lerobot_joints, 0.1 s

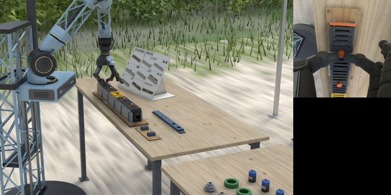R joints -30 37 44 120 -40 37 69, 283 511 104, -3 3 -100, 85 52 -1, 9, tips 0 -19 158, 30 95 176, 0 13 160, -30 103 174. Torso joints 503. Base. Camera 989 -2410 925, -14 94 -30, 99 15 0
{"j1.pos": -29.8, "j2.pos": 37.5, "j3.pos": 44.0, "j4.pos": 120.3, "j5.pos": -40.3, "j6.pos": 36.8, "j7.pos": 69.4, "grip.pos": 6, "thumb_x.pos": 0.0, "thumb_y.pos": -19.2, "thumb_z.pos": 158.4, "index_x.pos": 30.3, "index_y.pos": 95.2, "index_z.pos": 175.9, "middle_x.pos": 0.0, "middle_y.pos": 13.2, "middle_z.pos": 160.2, "ring_x.pos": -30.3, "ring_y.pos": 102.6, "ring_z.pos": 173.6, "t1.pos": 502.5, "forward.pos": 0.0, "left.pos": 0.0, "turn_left.pos": 0.0}

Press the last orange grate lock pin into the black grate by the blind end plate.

{"j1.pos": -30.0, "j2.pos": 37.6, "j3.pos": 43.7, "j4.pos": 120.3, "j5.pos": -40.5, "j6.pos": 36.6, "j7.pos": 69.6, "grip.pos": 0, "thumb_x.pos": 0.0, "thumb_y.pos": -15.1, "thumb_z.pos": 156.0, "index_x.pos": 30.3, "index_y.pos": 95.1, "index_z.pos": 176.0, "middle_x.pos": 0.0, "middle_y.pos": 5.4, "middle_z.pos": 156.6, "ring_x.pos": -30.3, "ring_y.pos": 107.6, "ring_z.pos": 170.3, "t1.pos": 502.5, "forward.pos": 0.0, "left.pos": 0.0, "turn_left.pos": 0.0}
